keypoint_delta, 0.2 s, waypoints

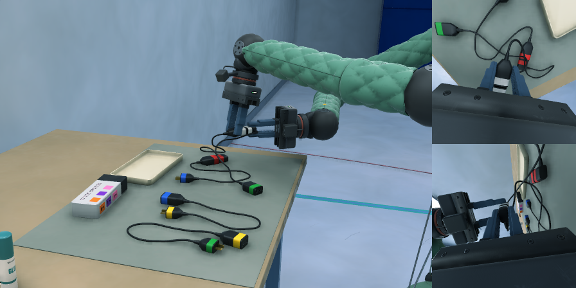R 105 356 1294, -97 2 -25, 2 100 0, 17. L 55 348 1266, -18 97 -15, -50 4 87, 29. Camera 458, 1 29 96, 100 -2 0

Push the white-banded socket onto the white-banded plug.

R490500495500517498500483499 L502500502517499477488501527
